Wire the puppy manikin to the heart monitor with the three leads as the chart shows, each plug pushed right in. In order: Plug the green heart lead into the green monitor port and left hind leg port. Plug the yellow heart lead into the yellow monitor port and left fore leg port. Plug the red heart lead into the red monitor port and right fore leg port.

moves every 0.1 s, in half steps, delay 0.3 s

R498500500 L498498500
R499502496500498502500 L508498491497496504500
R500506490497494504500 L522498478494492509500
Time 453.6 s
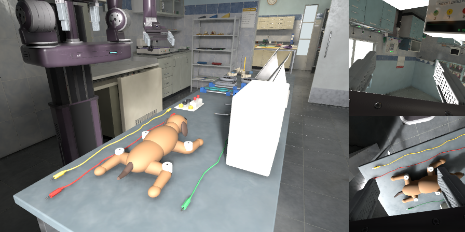C521 R423501438500600500561500579094e372408468 L484511490529533410595499530094e458424543

R502510480497490508500 L537500464491486515500
R501514470496486509500 L549500454488478520500
R501518464494484511500 L554500449485474524500
R501518464494482511500 L549500452484472523500
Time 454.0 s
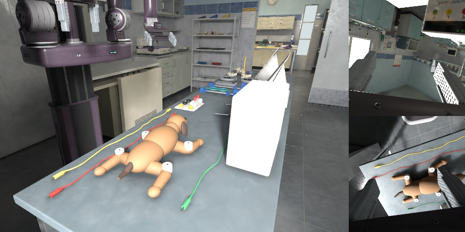C521 R423502436497600499558503582094e375408467 L488511486532531411593506535094e460425540

R500516465494482511500 L546500458482472523500
R500516465494482511500 L544500461480472523500
R500516467494482511500 L539502462480472521500
R502516468494482511500 L537504466482472521500
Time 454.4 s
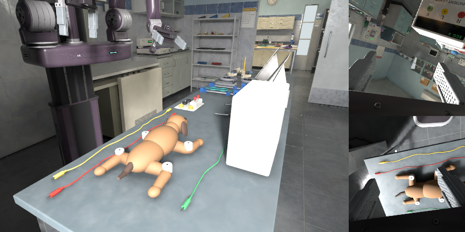C521 R424506428489599495546510588094e382409462 L499512476543528414582527550094e463428530

R502516466494482511500 L534504468480472521500
R500518465496482511500 L532504469478472520500
R500516465496482511500 L530506471478472518500
R500516465494482511500 L529506473478472518500
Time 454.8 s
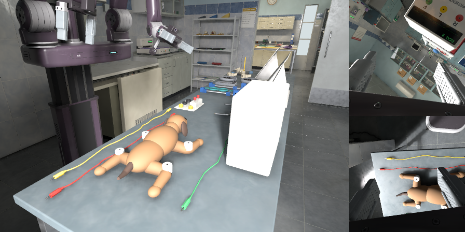C521 R424510421481598489533516593094e389412457 L508513468555524420565547560094e464432521

R500516467494482509500 L527506476476472518500
R500516467496482509500 L524508478475472516500
R502516468496482511500 L522508480475472516500
R502516466496480511500 L520510481475474516500
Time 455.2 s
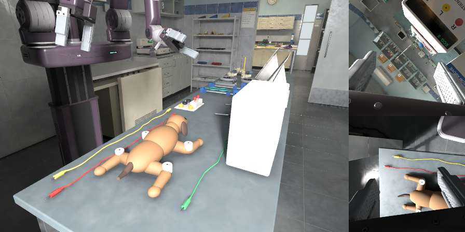C521 R424514413475596484518521596094e395415453 L514515461567520429545565561094e464436512

R502516466496480509500 L519510483473474513500
R502516466496482509500 L517510483473474513500
R502516468496482511500 L515510484471474513500
R502514468496482511500 L512510488472474511500
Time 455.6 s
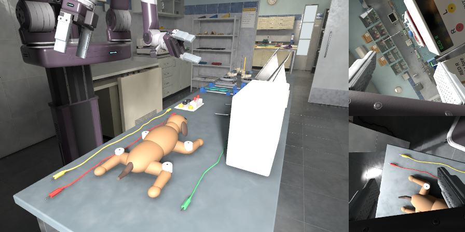C521 R425518405470593478503523597094e400418448 L519517457578516439526580554094e463441504

R502514466496482511500 L512512490472474509500
R502516466498480510500 L510512490472474509500
R502518466498480510500 L508512489470474509500
R502516466496482509500 L508512491468476508500
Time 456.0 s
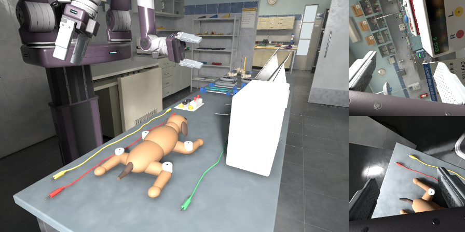C521 R426522397465589472486525596094e405422444 L523520453588511454508593537094e461447497

R502514468496482511500 L507512493468476508500
R504514468496480511500 L505512495468476506500
R504516466498480512500 L503512496468478506500
R502516466498482512500 L503514496468478506500
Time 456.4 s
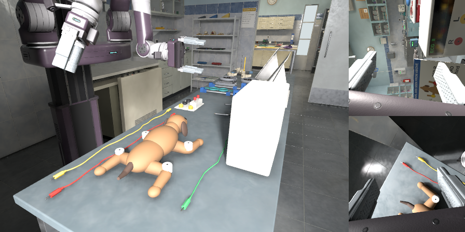C521 R427525390463587467472524593094e409426440 L525523451594509466498598518094e458453490

R502516466498482510500 L502514498469478504500
R504516466496482509500 L500514498469478504500
R504514466496482511500 L498514498469478504500
R504516466498480512500 L498514500467478504500
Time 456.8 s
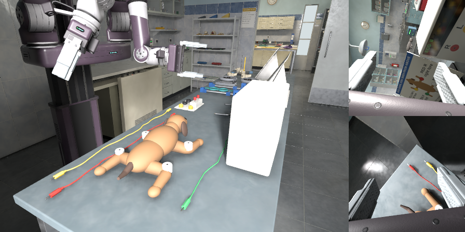C521 R427529382461583461458522588094e412431436 L526526450598506480492599493094e456459485

R504516466498480512500 L500514502467478504500
R504516466498482512500 L498514502467478504500
R504514466498482510500 L496516501467480504500
R504516466496482509500 L496516501467480504500
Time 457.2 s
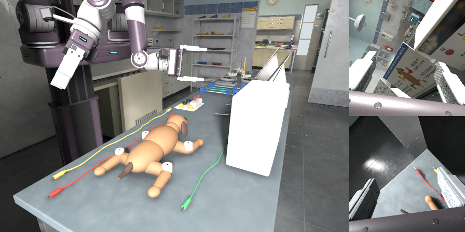C521 R428533374460579454444518581094e416436432 L526529449600507495492594468094e454465481

R504516466496482511500 L496516501467480504500
R506516465498482512500 L495516503467478502500
R506516465498480512500 L495518505469478502500
R504516466498480512500 L493518503469478504500
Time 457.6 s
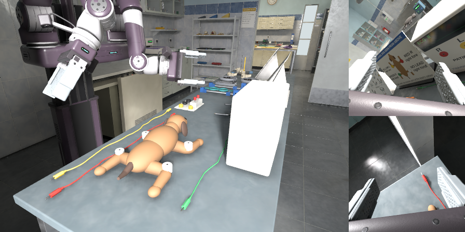C521 R429537366460575448433514573094e418442428 L525533449599510508496583445094e453470479

R504514466496482511500 L491516502467480504500
R504514466496482511500 L491516504467480502500
R506516465496482511500 L491518506467478502500
R506516465498482512500 L491518504467476504500
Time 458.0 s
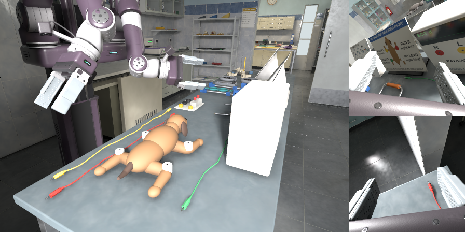C521 R430541358461571442422508562094e420448424 L524537449597516520504568427094e452474477

R506514469498484512500 L491520504469478504500
R504510476496488509500 L491520504469478504500
R503504486497492506500 L493516507475482504500
hold
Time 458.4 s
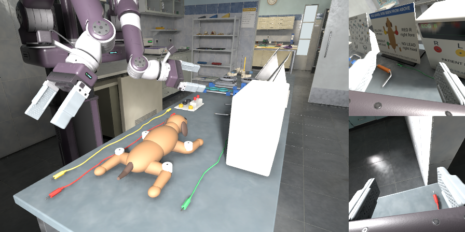C521 R432545350462567437415501552094e421454421 L522542449592524531516549414094e452477475

hold
hold
hold
L500498502
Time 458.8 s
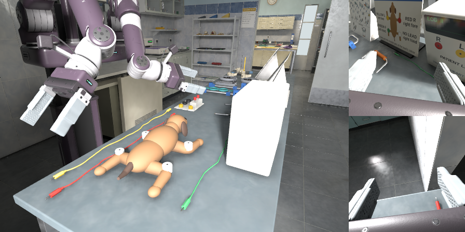C521 R432546348463566434413499549094e421456420 L522544450589529535523539411094e452479475

hold
R499496506 L499496506
hold
hold
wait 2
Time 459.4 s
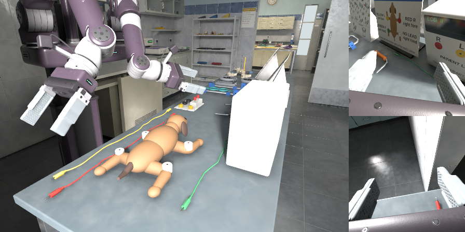C521 R432546348463566434413500549094e421456420 L522544450589529535522540411094e452478475

B503504503
B510513512
R503496505 L503500505 B520525522
B528535531
B533543538
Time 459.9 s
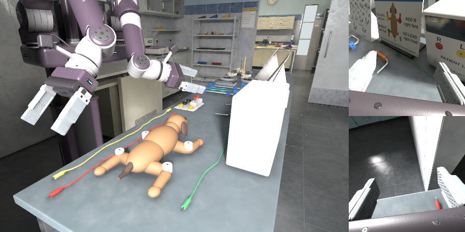C521 R436546349464566434412500548094e425456421 L524543452589529537524540411094e455478477

B535546540
B533543538
B528537533
B521527525
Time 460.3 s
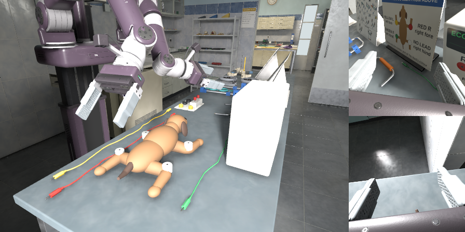C521 R470546360470566431408499540094e456456432 L549544470585529544531540414094e480478490

B511514513
hold
hold
hold
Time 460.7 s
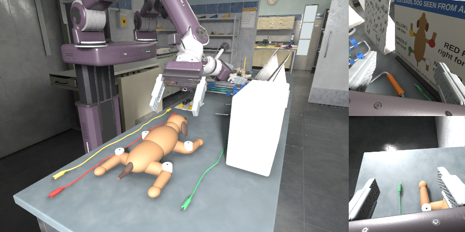C521 R500545373476565428405499532094e475455441 L569544490581530551539540417094e495478501

hold
hold
hold
hold
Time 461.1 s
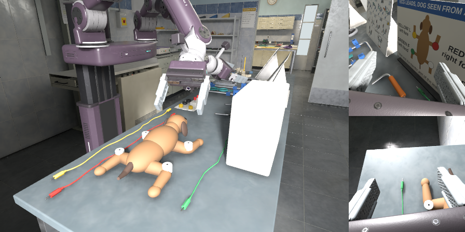C521 R499546372476566429405500532094e476456441 L568543489581529552539540417094e495478501

hold
hold
hold
hold
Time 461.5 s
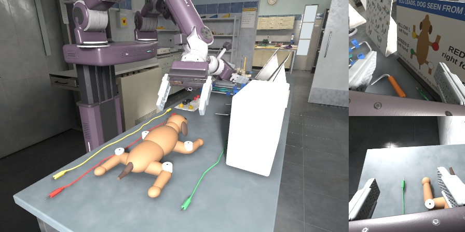C521 R500546373476566429405500532094e476456441 L569544490580529552539540417094e496478501

R501506504e502512500 L501508504e502512500
R499518504e502524500 L499520504e502524500
R498532502e500538498 L497534504e500538500
R498544502e502548498 L498544502e500548498
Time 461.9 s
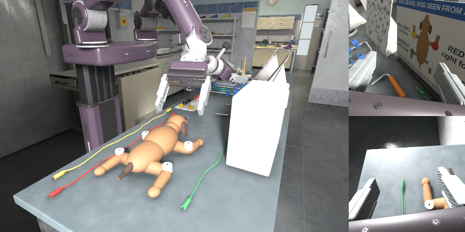C521 R500546373476566429405500532094e476457441 L569544489581529552539540417094e496479501

R498552502e504554499 L500552502e502554498
R500548502e502552498 L500550502e502552498
R499540504e502548500 L499542504e500546500
R499540504e502546500 L497542504e500546502
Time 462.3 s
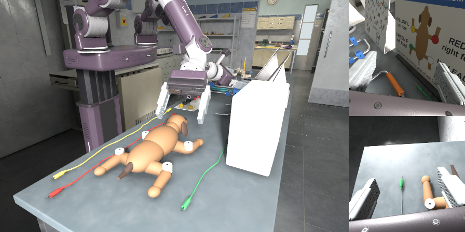C521 R500554373476566429405499532094e476466440 L568552489580529552539540417094e496488500

R499540504e502546498 L497540504e500546500
R500538502e502544498 L500538502e502544500
R498534502e500540500 L500534502e502540500
R497536504e500542500 L499538504e502542500
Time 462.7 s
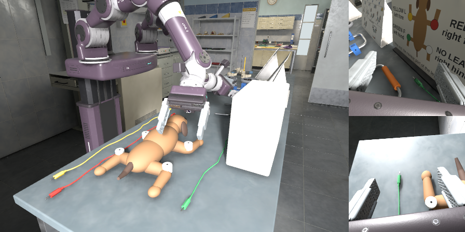C521 R500564373476566429405500532094e476475440 L568562489581529552539540417094e496498500

R499538504e500544500 L499540504e502544500
R499536504e500544500 L500536502e502542500
R500526502e498536502 L500526502e500532500
R498512502 L497512504e500518500
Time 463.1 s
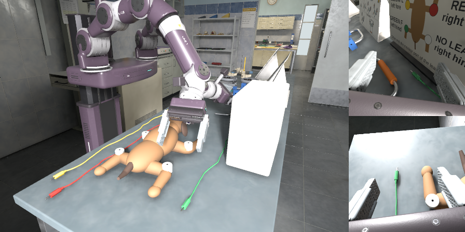C521 R500573373476566429405500532094e476484441 L569571489581529552539540417094e496506501

L497502504
hold
R499500504
hold
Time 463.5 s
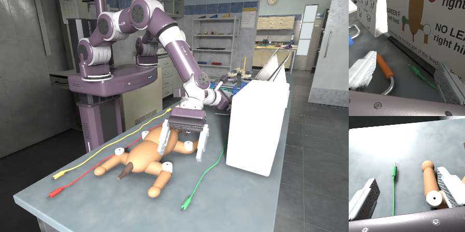C521 R500578373476566429405500532094e475488441 L569576489581529552539540417094e495510501

R500498502500500500460 L500500502500500500460
R502500502500500500460 L500502502496496499460
R506504501500500500460 L500506500490492498460
R511506498 L501512496484486499476
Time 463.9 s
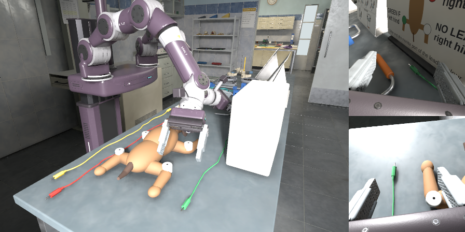C521 R500578373476566429405500532094e476488441 L569576489581529552539540417094e496510501

R517508497498498500460 L503518492478480498500
R519510497498498500476 L501522492474476497500
R519512497 L502522490472476497500
R521512498 L502522490470478499500
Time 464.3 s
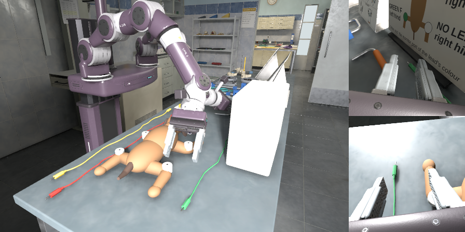C521 R502579372476566429405499532054e477491440 L569578488577533555546532417030e497514500

R521512498500498498500 L501522492472478499500
R519512497 L501520494472478499500
R515512495 L503518496473478501500
R511510494 L502514500477480502500
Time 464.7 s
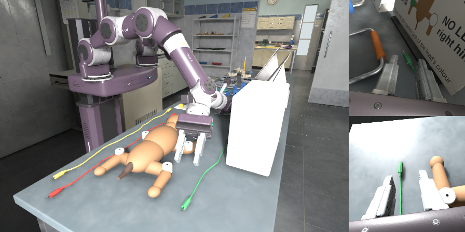C521 R506582371476565428405499531030e479496440 L569583486567544560560515422030e499521499

R507508495498502500500 L501508504481484503500
R501508494 L503506507487490502500
R497506493 L504506511
R497504495 L502504511
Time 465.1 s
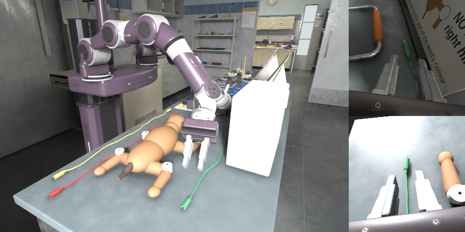C521 R510586369476566428405500531030e480501439 L570587485556556561573501432030e501524500

R498500500
hold
hold
hold
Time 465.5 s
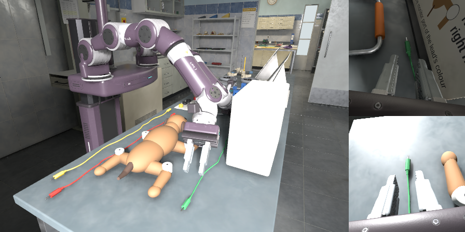C521 R510587367476565428405500531030e480503438 L571588486555558561574500433030e502524501

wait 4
R494508491 L518506522500500500491
R488518477500498500500 L536514537500498500500
R487522471 L538520539
R489522472 L531522532
R487524469 L519520528
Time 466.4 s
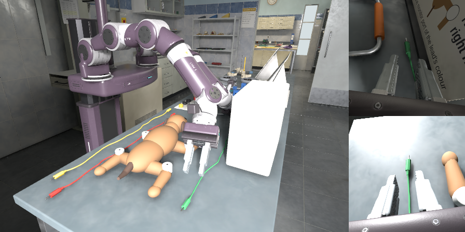C521 R509588366476565428405500531030e480505437 L574589489555557561574500433021e505526503

R485526469 L510516524
R489526474 L506512521
R492522478 L505512517
R496514489 L504510511
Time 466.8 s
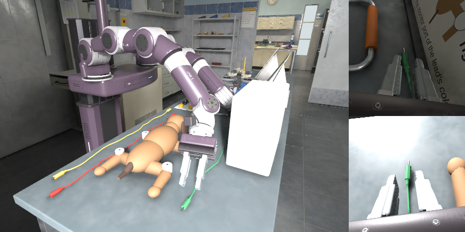C521 R506594359477566428405500531030e478511433 L580594495554557561575500434021e508529505

R496506497
L499500506
hold
hold
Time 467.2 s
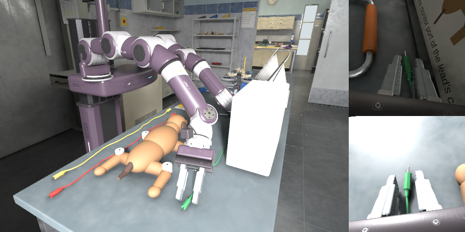C521 R505599354477566428405500531030e477516431 L581597497554557561575500433021e508530506

R500498502500500500471 L497498504500500500479
hold
hold
R498498502
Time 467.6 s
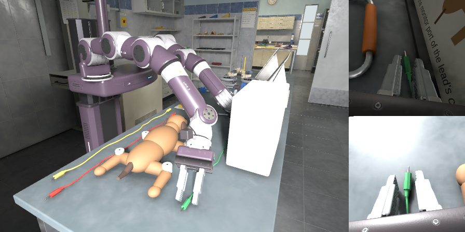C521 R505599354477565428405500531030e477516431 L581597497555557561575500433020e508530506

R497496504500500498500 L499496504
R497482504501498492500 L498482502502504500500
R497460508505496485500 L496464499504508503500
R487438514509496475500 L493444495503512505500
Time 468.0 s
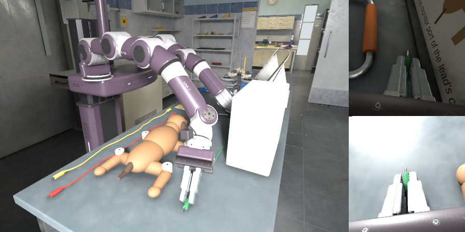C521 R505599354477566428405500531011e477516431 L581597497555557561575500433011e508530506

R477422524514498468500 L488430488505518505500
R466418532517500464500 L482426478505522505500
R458422539519502465500 L477430471503524505500
R451430544520506467500 L474438465501524504500
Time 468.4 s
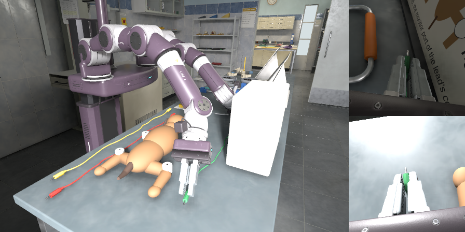C521 R504590356488571430405512528011e472497430 L580588496558557558569503428011e507517506

R447436547522508467500 L469444460501526504500
R442442550522510469500 L467452455502526502500
R440446552522510469500 L464458451500526502500
R437454554522512469500 L462464450500526502500
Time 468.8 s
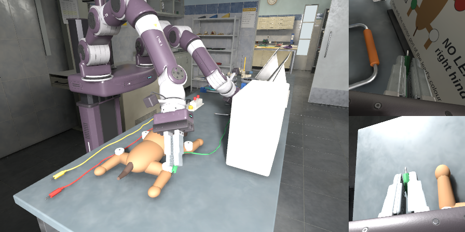C521 R495574364506580440411532533011e458474434 L575575489566557548555507417011e501501506

R437460554522514469500 L461468448498526502500
R439468554521516471500 L461472446498526502500
R442474552523518474500 L459474444498528500500
R442484548525518474500 L460478442498528500500
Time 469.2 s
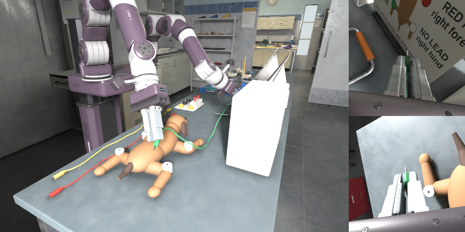C521 R483564375521585451424546546011e443460441 L568566478574558535537508408011e493492505

R445490547525518476500 L458482441496528501500
R449496546525520476500 L458486439496526501500
R451500544524520478500 L456486439496526499500
R456506539526520478500 L456490439496528499500
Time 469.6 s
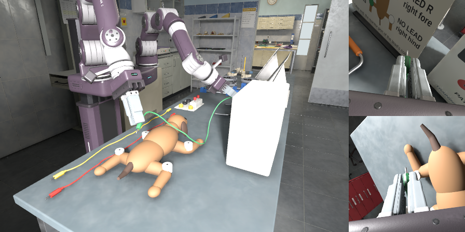C521 R471558385533586462441551563011e433451444 L559561465579558519518507402011e486487504

R461510536528520481500 L456494439496528501500
R466516532528520481500 L457496435496528501500
R470520531528520481500 L455496433496528499500
R473524528530518481500 L457500433496526499500
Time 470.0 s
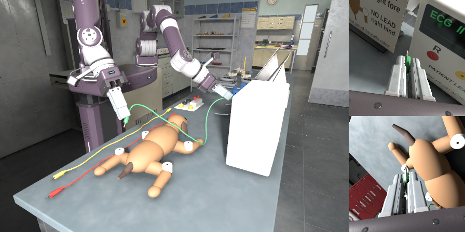C521 R461558393542586472460546579011e426449444 L550559451581559501498505400011e481486503

R475526524530516483500 L459506436494526499500
R482532521530516483500 L461512436494528499500
R487536518530516483500 L465516437496528499500
R489540516532514483500 L472520440496528501500
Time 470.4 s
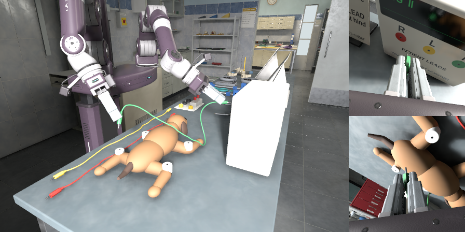C521 R455563399551584483478532592011e421452438 L541559437580558485479502402011e476488500

R494542513532512483500 L479526445496528499500
R496538509525510486500 L491528460498524500500
R499530508518508489500 L501526474500518500500
R499520506509504494500 L508514487
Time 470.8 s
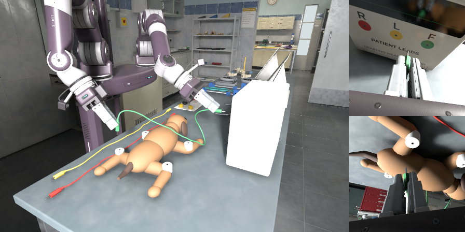C521 R453571402560580496491511599011e417461426 L534563423575558467460500408011e475493498

R499512506 L511504496
hold
hold
R500498502500500500500
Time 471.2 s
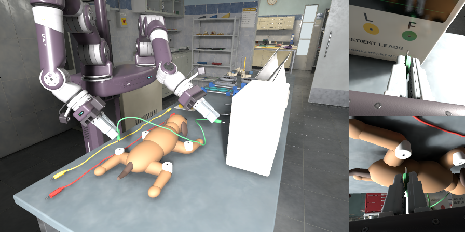C521 R453577403566575503496500600011e415467420 L534568417571557460451500413011e476497496

hold
L502498502
R498504502 L506494499
R498510502 L513492496500502500500
R498514502 L518492493
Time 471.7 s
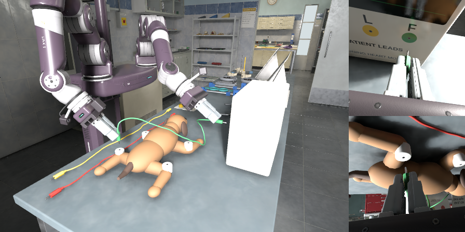C521 R453578403566575503496500600011e415467420 L535568417571557460451500413011e477497496

R498512500 L518492493498502500500
R498510500 L513494496
R499510504 L511494498
R499510504 L509496498
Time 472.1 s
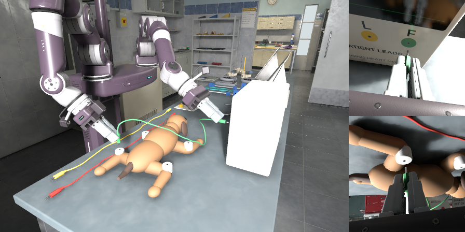C521 R453580403566575503496500600011e415469418 L538567416571558460450500413011e479498496

R499512504 L511498496
R500514502 L515498495
R498518502 L518498491
R498522502 L522498490
